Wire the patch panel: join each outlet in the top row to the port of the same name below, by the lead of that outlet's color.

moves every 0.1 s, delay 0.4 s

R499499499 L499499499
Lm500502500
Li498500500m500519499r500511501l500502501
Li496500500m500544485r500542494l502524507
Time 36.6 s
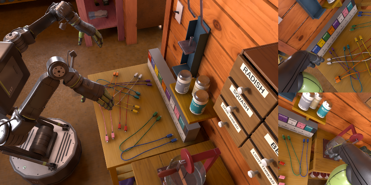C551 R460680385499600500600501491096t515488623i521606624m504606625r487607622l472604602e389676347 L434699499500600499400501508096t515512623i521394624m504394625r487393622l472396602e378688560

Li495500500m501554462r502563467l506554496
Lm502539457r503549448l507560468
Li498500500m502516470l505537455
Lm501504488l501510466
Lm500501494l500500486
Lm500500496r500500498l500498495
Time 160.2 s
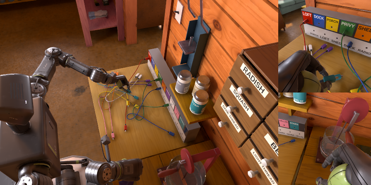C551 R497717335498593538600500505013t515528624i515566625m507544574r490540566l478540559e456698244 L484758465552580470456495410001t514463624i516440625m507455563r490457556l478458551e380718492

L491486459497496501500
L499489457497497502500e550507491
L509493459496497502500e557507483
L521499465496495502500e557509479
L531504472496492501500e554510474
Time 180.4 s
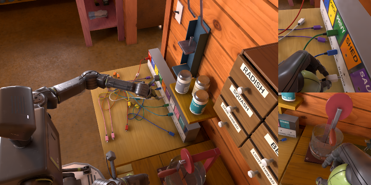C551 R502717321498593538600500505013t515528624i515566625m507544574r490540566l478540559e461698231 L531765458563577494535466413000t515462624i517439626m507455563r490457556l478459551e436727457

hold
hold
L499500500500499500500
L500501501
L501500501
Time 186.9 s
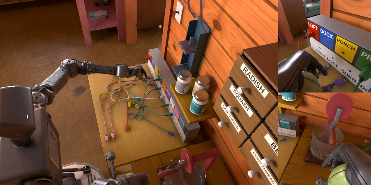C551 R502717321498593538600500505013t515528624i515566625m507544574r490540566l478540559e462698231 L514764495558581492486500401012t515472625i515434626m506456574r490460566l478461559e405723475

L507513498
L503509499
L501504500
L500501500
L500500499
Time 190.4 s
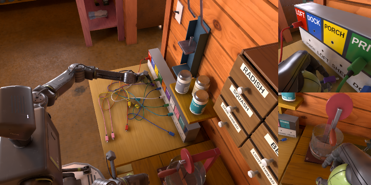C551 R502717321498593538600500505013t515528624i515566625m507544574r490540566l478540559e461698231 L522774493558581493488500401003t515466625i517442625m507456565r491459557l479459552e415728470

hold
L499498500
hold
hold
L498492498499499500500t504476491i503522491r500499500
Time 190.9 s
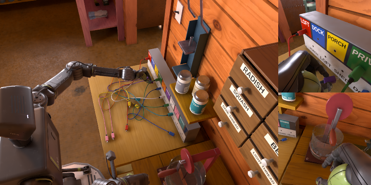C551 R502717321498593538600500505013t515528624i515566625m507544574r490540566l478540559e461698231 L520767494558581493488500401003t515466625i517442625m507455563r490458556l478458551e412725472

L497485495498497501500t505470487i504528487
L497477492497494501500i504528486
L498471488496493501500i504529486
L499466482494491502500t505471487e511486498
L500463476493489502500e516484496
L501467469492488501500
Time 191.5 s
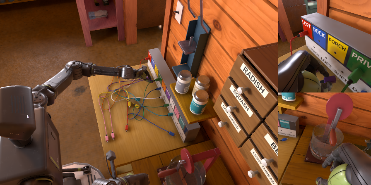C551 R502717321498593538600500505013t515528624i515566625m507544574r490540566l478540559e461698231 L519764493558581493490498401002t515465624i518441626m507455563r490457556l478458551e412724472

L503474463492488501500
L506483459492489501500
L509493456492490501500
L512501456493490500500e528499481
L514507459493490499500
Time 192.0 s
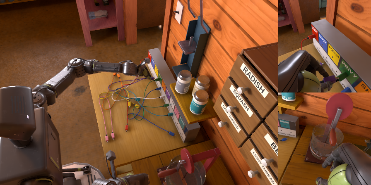C551 R502717321498593538600500505013t515528624i515566625m507544574r490540566l478540559e462698231 L519747482558581494508486401002t515465624i516441626m507455563r490457556l478458551e419718471

L515511468494491499500
L515514476495493500500
L514514485496495500500
L511512491497496499500
L508509496498497499500
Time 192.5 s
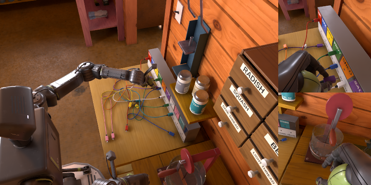C551 R502717321498593538600500505013t515528624i515566625m507544574r490540566l478540559e462698231 L525744459559580494527473408002t515465624i516441626m507455563r490457556l478458551e434717461

L505506498
L502503499
hold
hold
hold
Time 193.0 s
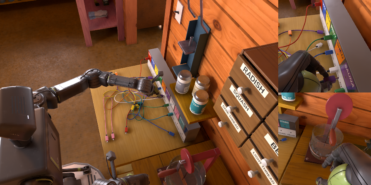C551 R502717321498593538600500505013t515528624i515566625m507544574r490540566l478540559e461698231 L532751451560580494536467413002t515465624i516441626m507455563r490457556l478458551e442720453

L499499500500499500500
hold
hold
hold
hold
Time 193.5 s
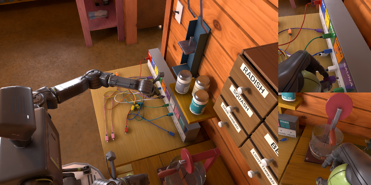C551 R502717321498593538600500505013t515528624i515566625m507544574r490540566l478540559e461698231 L533753451560580494536466413002t515465624i516441626m507455563r490457556l478458551e442721452

L503499503500501497500
L506500504501502494500
L505500504
L503499503
L503498501
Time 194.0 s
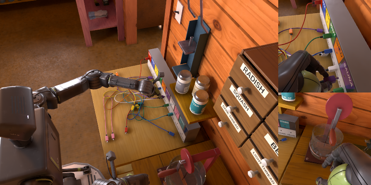C551 R502717321498593538600500505013t515528624i515566625m507544574r490540566l478540559e461698231 L533753451560580495537466413002t515465624i516441626m507455563r490457556l478458551e442721452

L503498501
L503499501
L503499501
L503499501
L503499501
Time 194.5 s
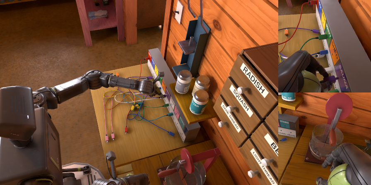C551 R502717321498593538600500505013t515528624i515566625m507544574r490540566l478540559e461698231 L536753452564577494533465412002t515465624i516441626m507455563r490457556l478458551e442722452

L503499501
hold
hold
Lt508472488
hold
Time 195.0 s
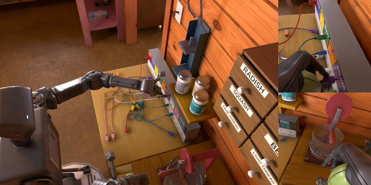C551 R502717321498593538600500506013t515528624i515566625m507544574r490540566l478540559e462698231 L537753453564577494534466412001t514464624i516441626m507455563r490457556l478458551e443721451

L503500499t509469486i507533483
L505500498500498500500t509469485
L508500498500496501500i507533482
L509499498i507533483
L509499498500499500500
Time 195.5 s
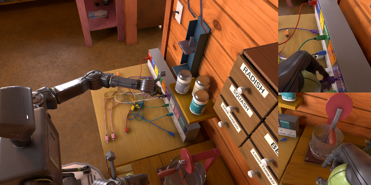C551 R502717321498593538600500506013t515528624i515566625m507544574r490540566l478540559e462698231 L538753453564577494534466412001t513464624i516441626m507455563r490457556l478458551e443721451

L510500498
L511501498t506469485i507534482
hold
hold
hold
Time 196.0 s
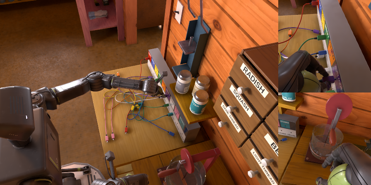C551 R502716321498593538600500506013t515528624i515566625m507544574r490540566l478540559e462698231 L539752453562578497539466414000t513463623i515440626m507455563r490457556l478458551e446720448

hold
hold
hold
hold
hold
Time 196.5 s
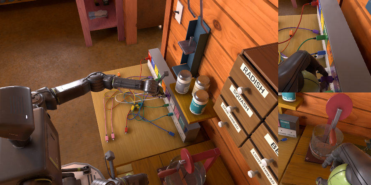C551 R502716321498593538600500506013t515528624i515566625m507544574r490540566l478540559e462698231 L540752453562578498539467414000t509461622i515439626m507455563r490457556l478458551e447720446

hold
hold
hold
L505500497t509473487i507534483
L501499498t505486495i503517494
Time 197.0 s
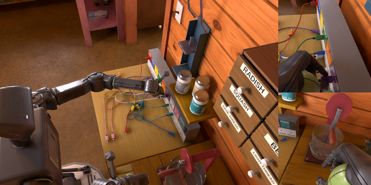C551 R502716321498593538600500505013t515528624i515566625m507544574r490540566l478540559e462698231 L540752453562578498539467414000t509461622i515439626m507455563r490457556l478458551e447720446

L498498500t500501500i500499500
L497498500t500502500i500498500
Lt499504500i499497500
L496499499t500503500
L494500499
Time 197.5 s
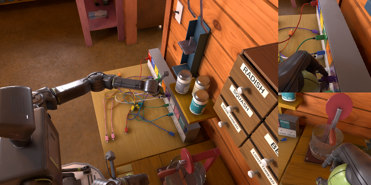C551 R502717321498593538600500505013t515528624i515566625m507544574r490540566l478540559e462698231 L540752453563578498538466414000t509462623i516438626m507455563r490457556l478458551e447720447

L489501499i500500499
L485502498e491501511
L486502498t501501501i500501500m500500502r500501502l500501501
L489500498t503502501m500502504l500501504
L494500498t504502501i500502500m500501507r500502506l500501503
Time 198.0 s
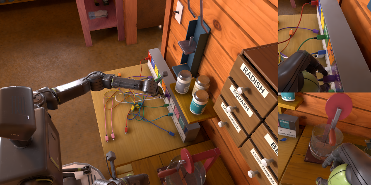C551 R502717321498593538600500505013t515528624i515566625m507544574r490540566l478540559e461698231 L538752452563578497538466414006t509466623i515434626m507455563r490457556l478458551e446720448

Lt504502501m500500504r500500504l501501505
Lt503502500i500502499m500500503r500500503
L499499501t502501500m499500502r500500502l500500503
Lr500500502l500500502
Lm500500502r500500502
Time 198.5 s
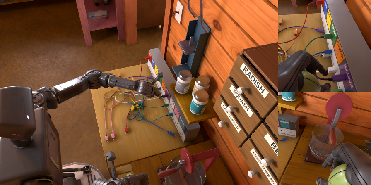C551 R502717321498593538600500505013t515528624i515566625m507544574r490540566l478540559e461698231 L533753451563578497538466414007t512468624i515436626m507457568r490459561l478460554e442721453

L499499501m500500502r500500502
Lm500500502l501500501
Lm500500502r500501501
Lm500500502r500501501l500501501
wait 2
L501498500
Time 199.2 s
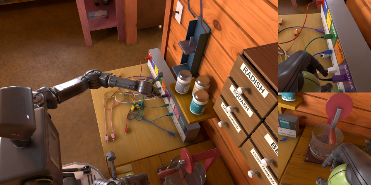C551 R502717321498593538600500505013t515528624i515566625m507544574r490540566l478540559e461698231 L533753452563578497538466414007t514469624i515437625m506457573r490459565l479460559e442721453

L502497499l501500500
hold
L500499500
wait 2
Lt501497500i501504500
L500499501
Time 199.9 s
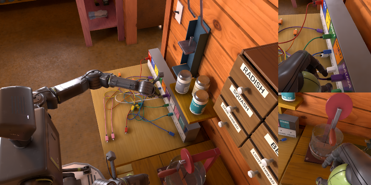C551 R502717321498593538600500505013t515528624i515566625m507544574r490540566l478540559e461698231 L534753451563578497538466414007t514469624i515437625m506457574r490460566l479461560e442721452

L501499500t500497500i500504500
L502499499t500497500i500503500
L502498499
L503497499i501504498
L506497500t501488496i502514495m500500498r500500498l500499498
L507497501t501491497i502512496m500500497r500500497l500500497
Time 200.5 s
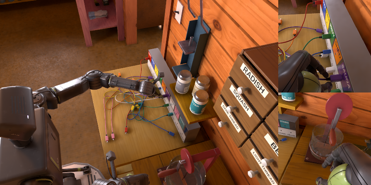C551 R502717321498593538600500505013t515528624i515566625m507544574r490540566l478540559e461698231 L535753451563578497538466414002t515466624i516441625m506457574r490460566l479461560e443721452

L506497500t501497499i501507498m500500497r500500497
Lt502500500m500500498r500499498l500500498
L506499500t502499500
hold
hold
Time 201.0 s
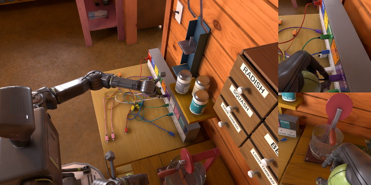C551 R502716321498593538600500506013t515528624i515566625m507544574r490540566l478540559e462698231 L536752452562578497539466414000t514461623i516443625m506457572r490460564l479461557e444720450

hold
hold
hold
L502499500t502499500i501505499
L499499501t501500500i500501500
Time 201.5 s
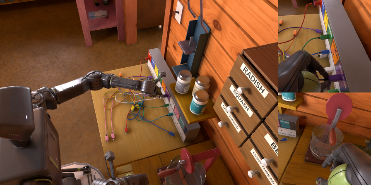C551 R502716321498593538600500506013t515528624i515566625m507544574r490540566l478540559e462698231 L536752452562578497539466414000t514462623i516443625m506456571r490459562l478461556e445720449

L498499501t500501500i500499500
L498498501t500504500i500496500
Lt500506500i500494500
Lt500507501i499493500m500500502r500500502l500500502
L498498501t501506501i499493500
Li499497500m500500502r500500502
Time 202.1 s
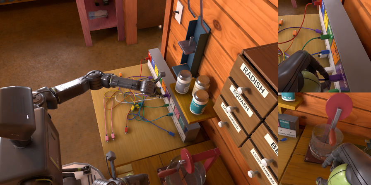C551 R502717321498593538600500505013t515528624i515566625m507544574r490540566l478540559e462698231 L536752451563578497538466414000t514462623i516442625m506456571r490459562l478461556e444720451

L498498500t501503500m500500502r500500502l500500502
L496496500t500502500i500501500
L493492500r500501501l501500501
L488487500
L484482499
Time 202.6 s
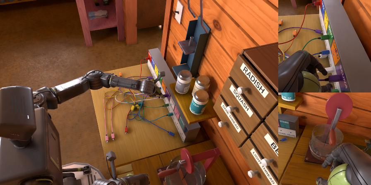C551 R502717321498593538600500505013t515528624i515566625m507544574r490540566l478540559e461698231 L536751452563578497538466414011t515470624i515433625m507456573r490459564l478461558e444720451

L482480496500503500500
L482481492501507500500
L487488487502512500500
L493496483502516501500e492497508
L497501481502518501500
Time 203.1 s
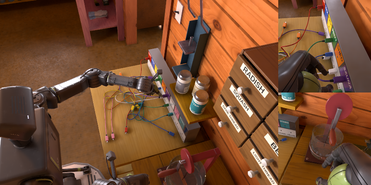C551 R502717321498593538600500505013t515528624i515566625m507544574r490540566l478540559e461698231 L531746451563578497538466414012t515472624i515434625m507457574r490460566l479461559e441719454

L498501481502518500500
L498502481503518500500
L498500481503518500500
L498500481502518500500
L498500480502519499500
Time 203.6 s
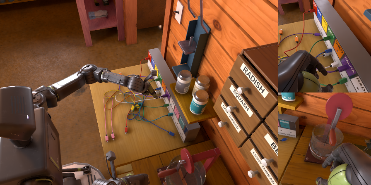C551 R502717321498593538600500505013t515528624i515566625m507544574r490540566l478540559e461698231 L526742443560578485517469406012t515472624i515434625m507457574r490460566l479461559e436718459

L498500481502519499500
L498499481502518499500
L498499481502518498500e497497503
L499499480503518498500
L499498481502518498500
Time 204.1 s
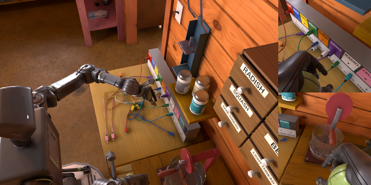C551 R502717321498593538600500505013t515528624i515566625m507544574r490540566l478540559e461698231 L525743432552579469483474405012t515472624i515434625m507457574r490460566l479461559e433720461

L498499480502518498500
L498499481502518498500
L499499481502518498500
L499499481501518498500
L499500480501518498500
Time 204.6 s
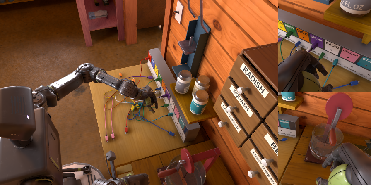C551 R502717321498593538600500505013t515528624i515566625m507544574r490540566l478540559e462698231 L524743420542580457451480415012t515472624i515434625m507457574r490460566l479461559e431719463

L499500481501518497500
L499501481501518497500
L498502481501518497500
L498502480501518497500
L499502481501518497500
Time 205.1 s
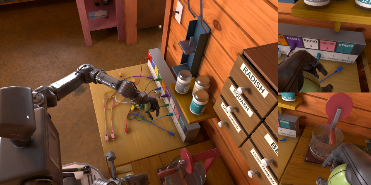C551 R502717321498593538600500505013t515528624i515566625m507544574r490540566l478540559e462698231 L524743409528581448425485436012t515472624i515434625m507457574r490460566l479461559e431721462

L499503482500518497500e505500496
L499505482500518497500
L499505482500518497500
L499506482500518497500
L499506482500518497500
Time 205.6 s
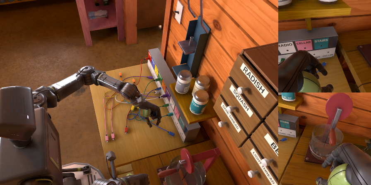C551 R502717321498593538600500505013t515528624i515566625m507544574r490540566l478540559e462698231 L523745398513581443407490465012t515472624i515434625m507457574r490460566l479461559e433723461

L499507482500518497500
L499507483499518497500
L499507485499516497500
L499507487500513498500
L499505491500510498500
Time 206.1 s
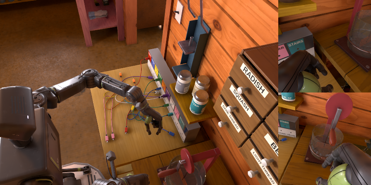C551 R502717321498593538600500505013t515528624i515566625m507544574r490540566l478540559e462698231 L522748388497581441400495499012t515472624i515434625m507457574r490460566l479461559e437725457

L499503494499507498500
L498501497499504499500
L498500500500501500500
hold
hold
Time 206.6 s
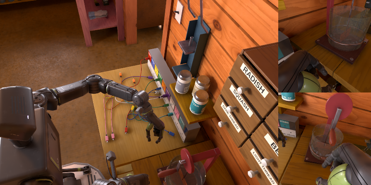C551 R502717321498593538600500505013t515528624i515566625m507544574r490540566l478540559e462698231 L522752380484581444404499526012t515472624i515434625m507457574r490460566l479461559e441729451

hold
B500506500
B500516500
B500527499
L498499505 B500537499
B499546500
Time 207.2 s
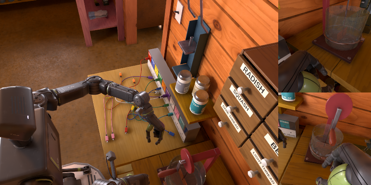C551 R502717321498593538600500505013t515528624i515566625m507544574r490540566l478540559e461698231 L522753379483581444405500530012t515472624i515434625m507457574r490460566l479461559e442730450

B499554500
B500559499
B500563499
B499565499
B499566499
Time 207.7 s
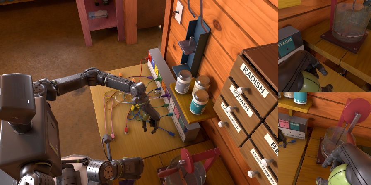C551 R497717339498593538600500505013t515528624i515566625m507544574r490540566l478540559e457698247 L516753397483581444405500530012t515472624i515434625m507457574r490460566l479461559e437730465

B500565500
B500561500
B500555499
B499548499
B499540500
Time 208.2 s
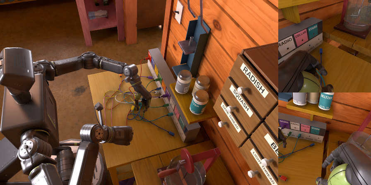C551 R486717372498593538600500505013t515528624i515566625m507544574r490540566l478540559e446698279 L506753430482581444405500530012t515472624i515434625m507457574r490460566l479461559e427730498

B500531500
B500520500
B500509500
hold
hold
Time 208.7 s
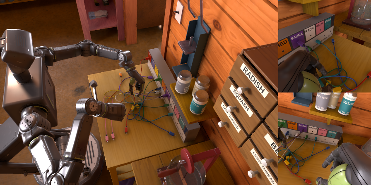C551 R478717398498593538600500505013t515528624i515566625m507544574r490540566l478540559e437698306 L498753456482581444405500530012t515472624i515434625m507457574r490460566l479461559e419730525

hold
hold
hold
L499503501
L499508500
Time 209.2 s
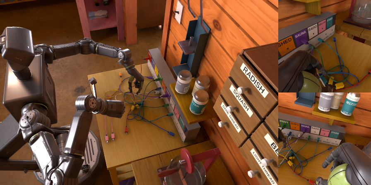C551 R477717401498592538600500505013t515528624i515566625m507544574r490540566l478540559e435698311 L497753459482581444405500530012t515472624i515434625m507457574r490460566l479461559e417730530

L499513501
L499516502
L499514502500499500500
L499510501
L499505501
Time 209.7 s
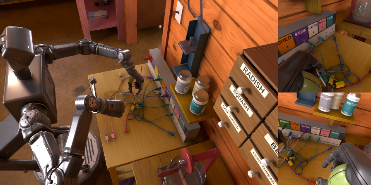C551 R477717401498593538600500505013t515528624i515566625m507544574r490540566l478540559e436698311 L497756459482581444405500530012t515472624i515434625m507457574r490460566l479461559e417731530

hold
hold
hold
hold
hold
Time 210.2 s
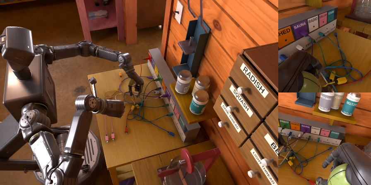C551 R477717401498593538600500505013t515528624i515566625m507544574r490540566l478540559e436698311 L497762460483581444404500529012t515472624i515434625m507457574r490460566l479461559e416734530

L499498500
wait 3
L496502496
L494506490
L492509486500501500500
L492511485
L493514488500501500500
L495515492
L498513497
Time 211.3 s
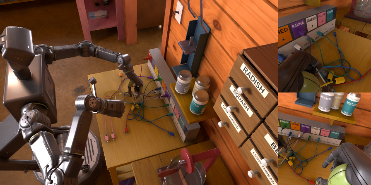C551 R477717401498593538600500505013t515528624i515566625m507544574r490540566l478540559e436698311 L496763458483581444404500529012t515472624i515434625m507457574r490460566l479461559e416735530

L499509500
L498505501500499499500
L497501501
L496499501500498500500
L495499501500496500500
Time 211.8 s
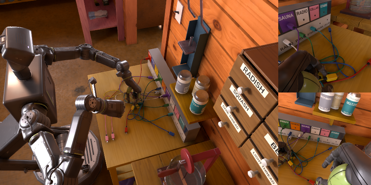C551 R477717401498593538600500505013t515528624i515566625m507544574r490540566l478540559e436698311 L493771452482581444405500531012t515472624i515434625m507457574r490460566l479461559e415739527

L492501501500492500500
L489502500500490500500e490499511
L490501500499492500500
L494500500499495500500
L497500500500497500500
